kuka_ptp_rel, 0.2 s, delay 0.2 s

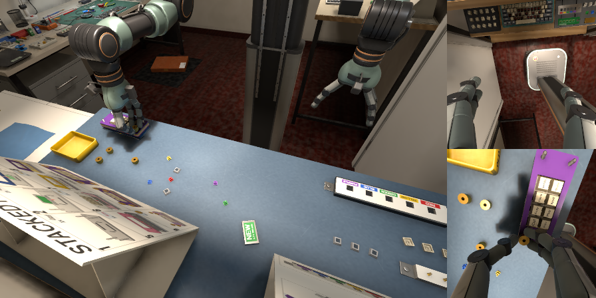R joints 1 7 96 7 -97 166, 422 -277 47, 0 0 -100, -97 -25 0, 10, tips 0 -13 146, 12 12 147, -12 16 147. L joints -46 12 132 9 -85 90, 173 263 62, -1 -1 -100, -13 -99 1, 126, tips 0 75 145, 12 -74 147, -12 -74 147. Torso joints 902. Base. Camera 757 152 471, -61 -27 -75, -37 93 -3

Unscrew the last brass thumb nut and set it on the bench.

R: GRIP(0.0)
R: SET_thumb({thumb_x 0.0, thumb_y 4.7, thumb_z -3.8})
R: SET_index({index_x 0.0, index_y -9.3, index_z -2.8})
R: SET_middle({middle_x 0.0, middle_y -7.2, middle_z -2.0})
